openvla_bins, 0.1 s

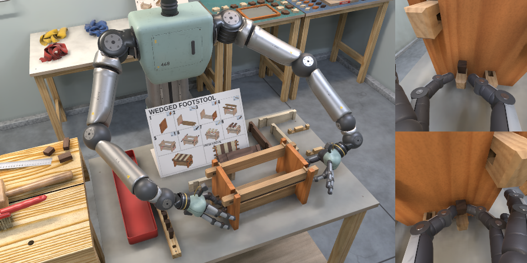R 88 275 1326, 87 19 45, 27 57 -77, 10, tips 0 -14 143, 23 78 145, 0 14 146, -23 78 145. L 439 173 1428, -79 60 -9, -47 -50 73, 23, tips 0 21 145, 23 -102 129, 0 -20 146, -23 -102 129. Base. Camera 1995, -3 -76 -65

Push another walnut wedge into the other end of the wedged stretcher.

128 128 128 128 128 128 0 128 126 128 128 128 128 128 128 128 128 128 128 128 128 128 128 128 128 46 128 128 128 128 128 128 128 128 128 128 128 128 128 128 128
